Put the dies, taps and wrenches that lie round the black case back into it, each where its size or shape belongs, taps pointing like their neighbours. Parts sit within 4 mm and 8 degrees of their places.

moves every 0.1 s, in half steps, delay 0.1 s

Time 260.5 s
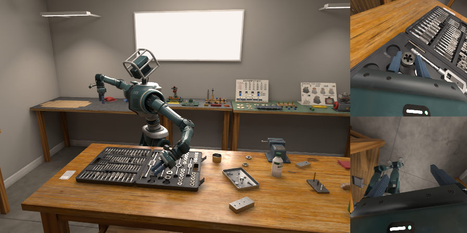C517 R331632795500600500455500589110e362603858 L463677561423556470464500593036e513642652

hold
hold
L502506501
L500512500500500500510
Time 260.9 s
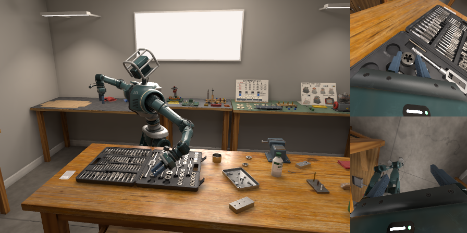C517 R331632795500600500455500589110e362603858 L463678561423556470464500593036e513642652

L500512500500500500509
hold
hold
L500498500
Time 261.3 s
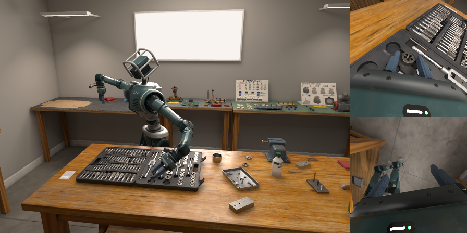C517 R331632795500600500455500589110e362603858 L463680561423556470464500593045e512643652

L500490500
L500482500
L500476500
L500474500
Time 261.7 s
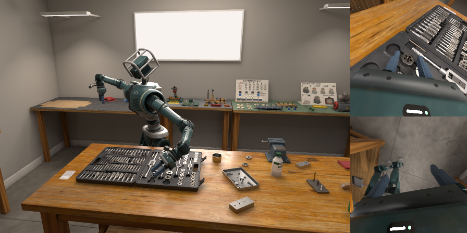C517 R331632795500600500455500589110e362603858 L463678561423556470464500593045e513642652

L500478500
L500486500
hold
L500498500
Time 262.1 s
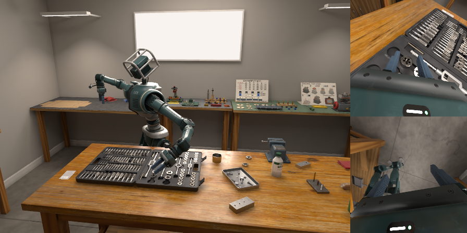C517 R331632795500600500455500589110e362603858 L463673561423556470464500593045e514640652

hold
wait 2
L502496501500498500503
L504494500500494500500
L504496500502486496500e505506516
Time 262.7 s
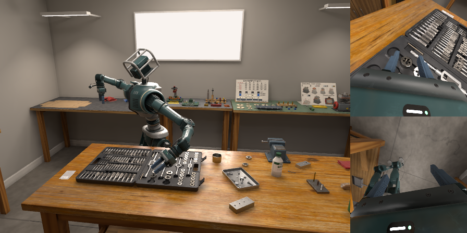C517 R331632795500600500455500589110e362603858 L463673561423556469463500593048e514640653

L502500501503478495500e504516524
L500500500504472495500e503524530
L500502500505466494500e506520529
L500500500506464492500e504518529
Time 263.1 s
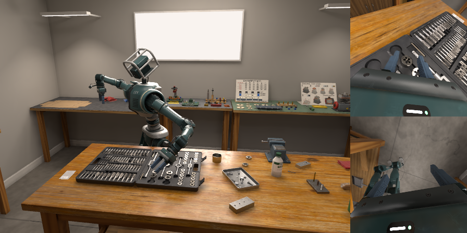C517 R331633795500600500455500589110e362603858 L464673561432560458447500585048e515643657

L500500500506464492500e502514523
L500500500506462492500e496518518
L500502500508462493500
L502502501507462495500e498506504
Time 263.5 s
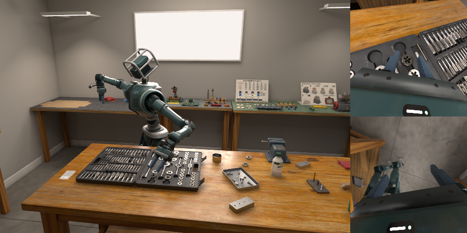C517 R331632795500600500455500589110e362603858 L464672561450565443425500566048e515647663

L502502501509462495500
L503500499509462495500
L501500498509462495500
L500502500509462495500
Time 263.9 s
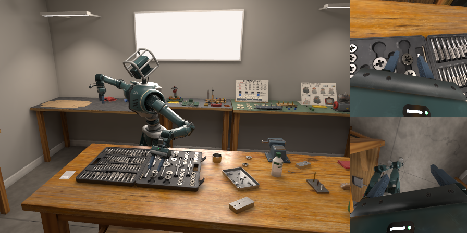C517 R331632795500600500455500589110e362603858 L464672562469570436410500543048e515648662

L500500500509462495500
L502500501510462498500
L503500499510462498500e486496471
L501500498510464498500
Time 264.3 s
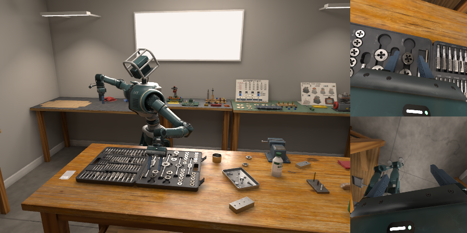C517 R331632795500600500455500589110e362603858 L464672561492575435401500512048e511649656

L500500500510464498500
L500500500511462501500
L500500500511462501500
L502500501509462500500e480488463
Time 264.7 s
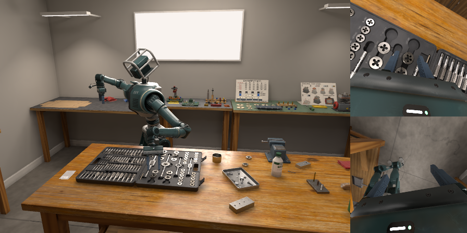C517 R331632795500600500455500589110e362603858 L464672561507580440401500488048e508648651

L502500501508462502500
L502500501510464503500e482482464
L500500500510464503500e488464461
L500500500509462504500e493450459
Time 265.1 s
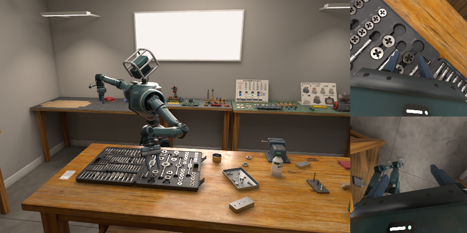C517 R331632795500600500455500589110e362603858 L464673562522584450408500461048e503645643

L502500501509462504500e491456464
L502500501509462504500e487460467
L500500500506464505500e486464471
L500500500506464505500
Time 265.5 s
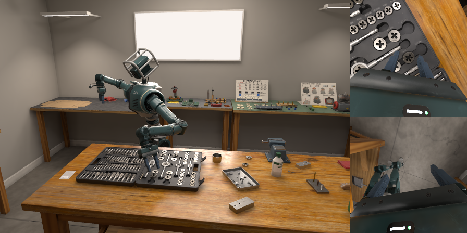C517 R331632795500600500455500589110e362603858 L464673561531587462423500436048e501636635

L500498500507462508500
L500498500507462508500
L500500500505464507500
L500500500504464506500
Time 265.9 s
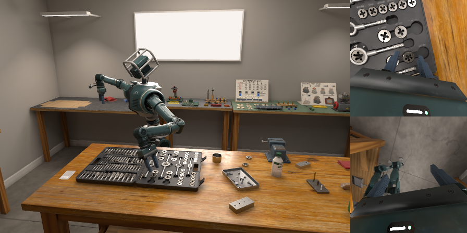C517 R331632795500600500455500589110e362603858 L464673562535591476444500417048e497631629

L502500501505464507500
L501500498503468508500
L500500500503470508500
L500500500502474505500
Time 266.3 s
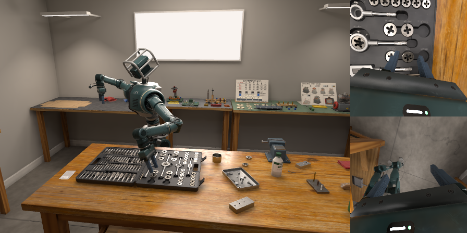C517 R331632795500600500455500589110e362603858 L465673561535593488467500406048e493629626

L500500500502478505500
L502500501503482504500e496488494
L502500501501488503500
L502502501499492502500
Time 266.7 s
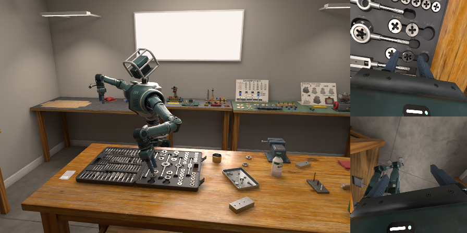C517 R331632795500600500455500589110e362603858 L465673562533594495482500402048e491628625

hold
L503502499
hold
hold
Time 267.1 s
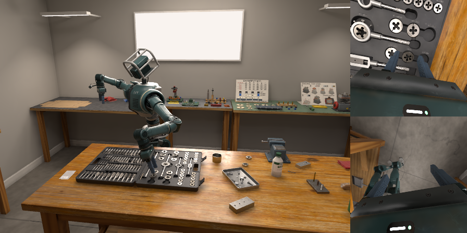C517 R331632795500600500455500589110e362603858 L465673562532595495485500401048e492628625

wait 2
L497510496500500500497
L495518496499500502500
L497520496
L500520500
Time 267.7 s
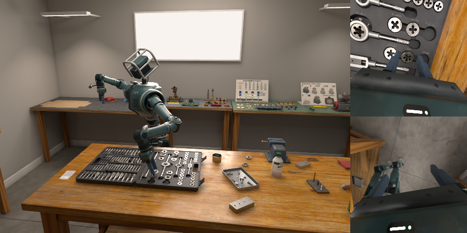C517 R331632795500600500455500589110e362603858 L465675561532595495485500401045e491628625

L500520500
L500518500
L498518499
L500518500
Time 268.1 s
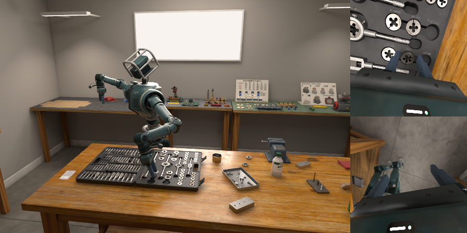C517 R331632795500600500455500589110e362603858 L465679561532595494485499401045e491629625

hold
hold
L500500500
L500500500500500500484
hold
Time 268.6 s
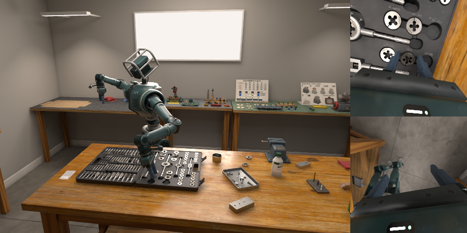C517 R331632795500600500455500589110e362603858 L465682561531595494485499401045e491630625

hold
hold
hold
hold
L500500500500500500490
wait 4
L500488500
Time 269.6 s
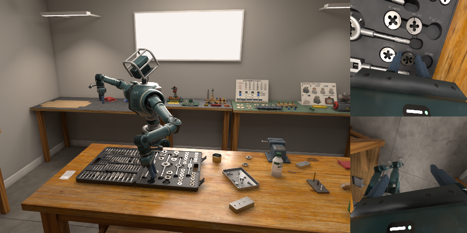C517 R331632795500600500455500589110e362603858 L465682561531595495485499401037e491630625

L500476504501500498500
L501464521
L506460543e529506519
L515472570502500501500e548510535
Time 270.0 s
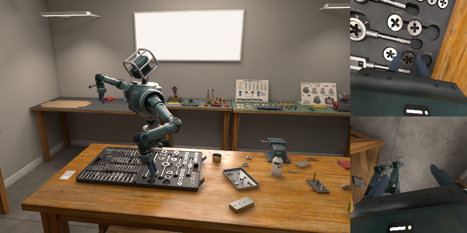C517 R331632795500600500455500589110e362603858 L465676564532595495485500401037e494630627

L518488589e558512546
L518500587e553512546
L514510571e539514539
L507516544
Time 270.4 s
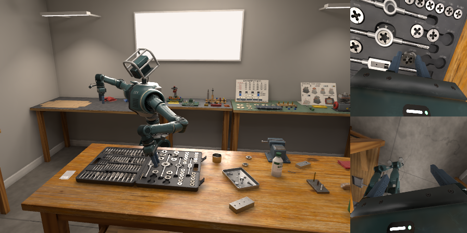C517 R331632795500600500455500589110e362603858 L468673579532595495485499401037e503632635

L504520520
L501514507
hold
hold
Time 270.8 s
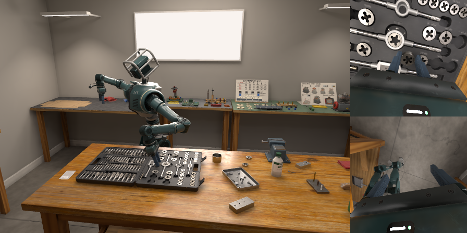C517 R331632795500600500455500589110e362603858 L469677586532595495485500401037e506634639

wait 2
L500502500
L500504500
L500506500
hold
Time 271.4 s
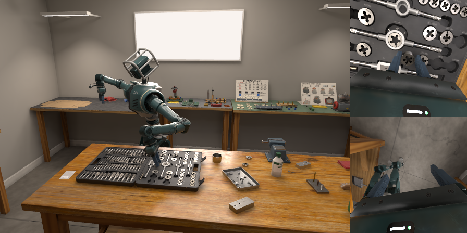C517 R331632795500600500455500589110e362603858 L469677586532595495485500401037e506634639

L500504500
L500504500
L500504500
L500504500
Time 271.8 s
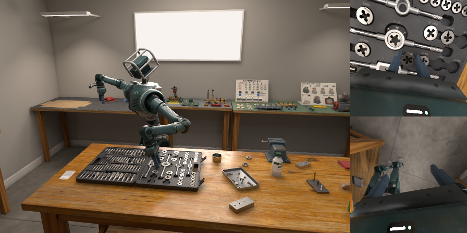C517 R331632795500600500455500589110e362603858 L469678586532595495485500401037e506635639

L500504500
L500506500
hold
L500508500
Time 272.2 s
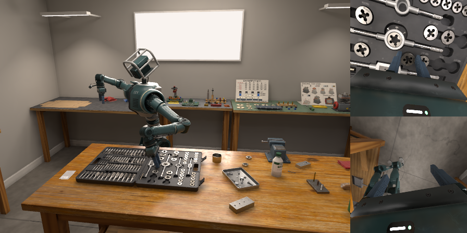C517 R331632795500600500455501589110e362603858 L469679586532595495485500401037e506635639

L500508500
L500508500
L500508500
L500510500
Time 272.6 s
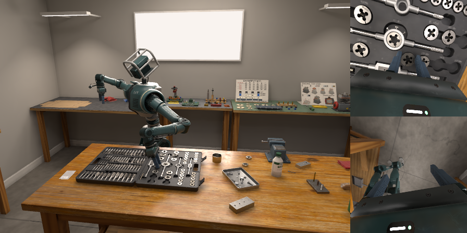C517 R331632795500600500455500589110e362603858 L469680585532595495485500401037e506635639

hold
L500510500
L500512500
L500512500
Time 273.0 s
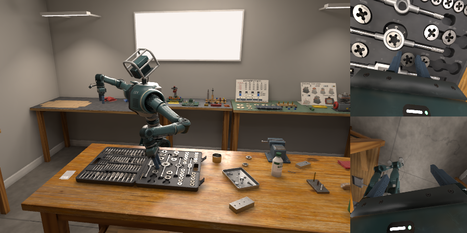C517 R331632795500600500455501589110e362603858 L469680585532595495485500401037e506635639

L501502498500500500500
L500502500
hold
hold
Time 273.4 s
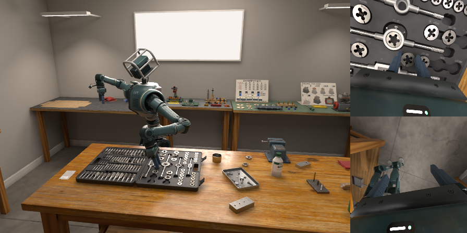C517 R331633795500600500455500589110e362603858 L469680585532595495485500401036e506635639

hold
hold
L500490500502500501500
L500478496
L494470475500504500500
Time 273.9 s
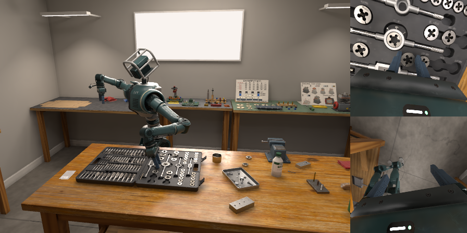C517 R331632795500600500455500589110e362603858 L469679585531595495485500401036e506635639

L493472452501510498500
L488480434500518500500
L487490427498524499500
L489500432498524499500
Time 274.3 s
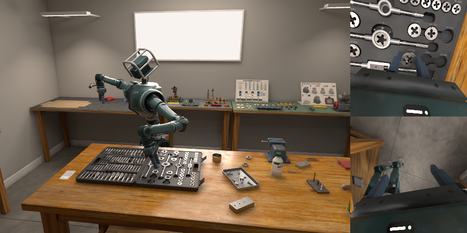C517 R331632795500600500455500589110e362603858 L468674574531595493475501403036e502630633

L489504441499522502500
L490508453499518502500
L493512465498512499500
L498514481498506499500
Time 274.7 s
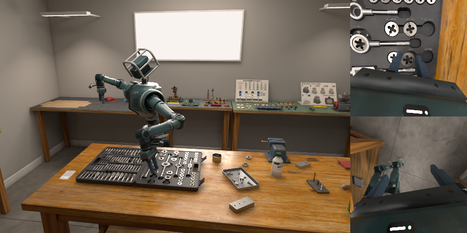C517 R331632795500600500455500589110e362603858 L466675562530595489461501408036e497624627

L499512493
hold
L500502500
hold
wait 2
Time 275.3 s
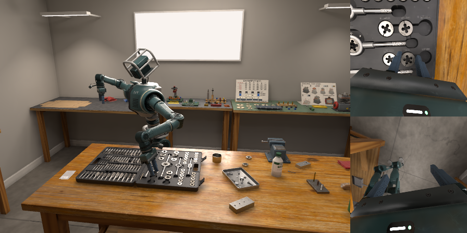C517 R331632795500600500455500589110e362603858 L465678561530595487460500408036e496622626

L498506499
L497512501
L497514501
L498512499
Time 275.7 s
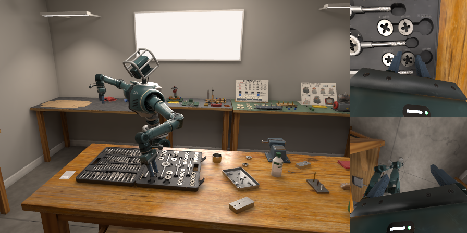C517 R331632795500600500455500589110e362603858 L465679561530595487460501408036e496622626

L500508500
hold
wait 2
L500500500
L500502500500500500510
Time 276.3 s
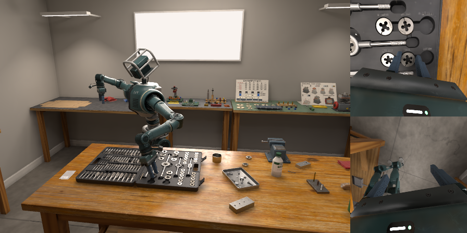C517 R331632795500600500455500589110e362603858 L465681561530595487460500408036e496622626

L500502500500500500509
hold
hold
hold
L500494500
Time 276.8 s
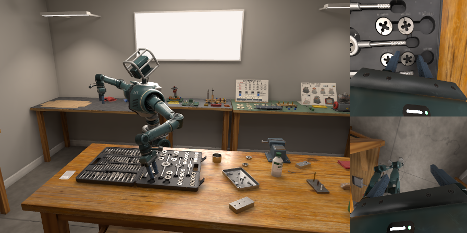C517 R331632795500600500455500589110e362603858 L465681561530595487460500408045e496622626

L500486500
L500480500
L500478500
L500484500
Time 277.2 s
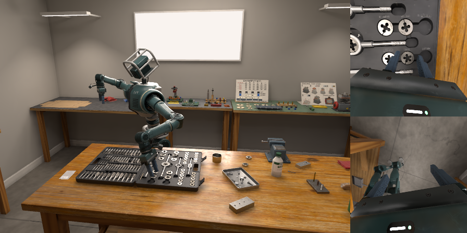C517 R331632795500600500455500589110e362603858 L465678561530595487460500408045e496622626

L500490500
hold
L500498500
hold
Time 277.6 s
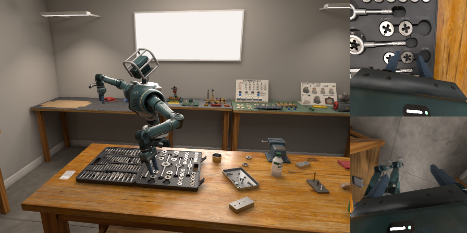C517 R331632795500600500455500589110e362603858 L465676561530595487460501408045e496622626

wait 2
L500492500500500500509
L500484500
L500482500
L500484500
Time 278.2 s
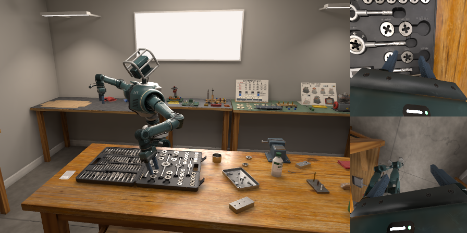C517 R331632795500600500455500589110e362603858 L465674561530595487460500408054e496622626

L500490500
L500496500
hold
hold
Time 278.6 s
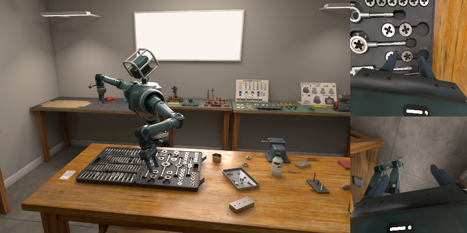C517 R331632795500600500455500589110e362603858 L465672561530595487460500408054e496622626

B500500504
B498498515
B496497530
B495495545
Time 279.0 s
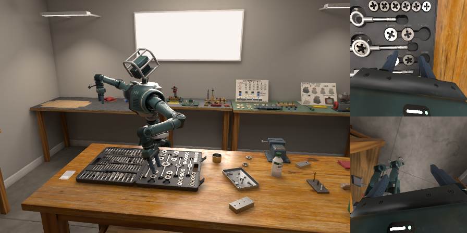C517 R330632792500600500452500588110e360603857 L471672562530595488463501407054e498622627

B494494557
B493493565
B492492570
B492492570
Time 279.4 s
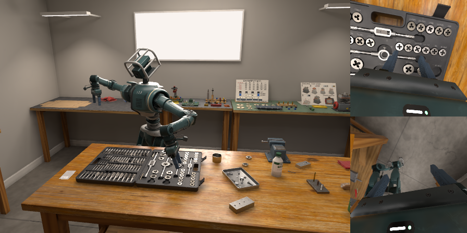C517 R324632773500600500435500576110e340603842 L509672577532595495482501402054e524622647

B493492567
B494493559
B495495549
B496497535
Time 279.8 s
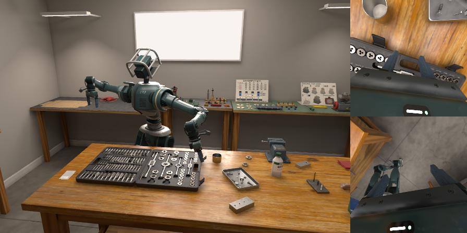C517 R322632756501600500422500563110e325603826 L540672596532595500500500400054e541622668

B498498520
hold
hold
hold
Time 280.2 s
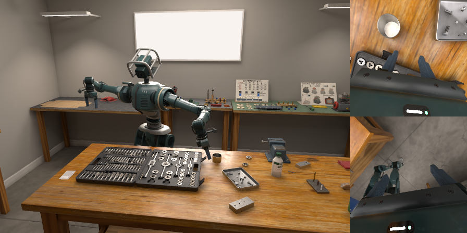C517 R322632753501600500420500560110e323603823 L545672600532595502504500400054e545622673

hold
hold
hold
L505490503
L517482506
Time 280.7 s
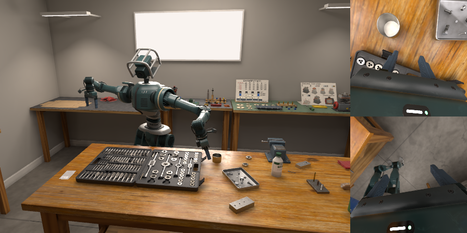C517 R322632753500600500420500560110e323603823 L545672600532595502504500400054e544622672

L539484515499500497500
L564490525500498496500
L584494533499498493500
L600498538500498491500
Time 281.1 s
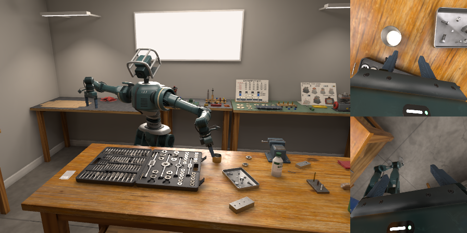C517 R322632753501600500420500560110e323603823 L553669603534594502504500400054e546625676

L605500540500496491500
L606500539501496489500
L606502539501496489500
L606502539501496489500
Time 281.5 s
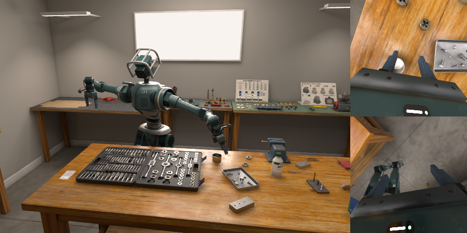C517 R322632753501600500420501560110e323603823 L575668612540592503507500400054e548629684

L608502540501498489500
L604500538500498491500
L596504536500498491500
L587508532500498491500
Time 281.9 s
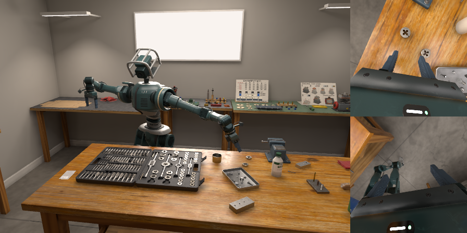C517 R322632753501600500420501560110e323603823 L601668622546589505510500400054e550629690

L574516525500498491500
L557522519499498493500
L539530512501498494500
L522534506
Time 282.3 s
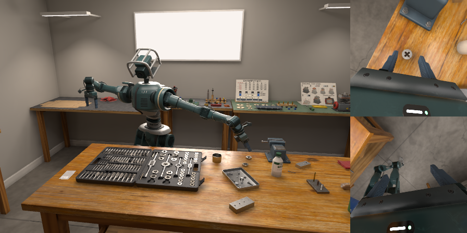C517 R322632753501600500420501560110e323603823 L615672627550586506511500401054e551628690

L508528502499500497500
L500518500
L498510499
hold
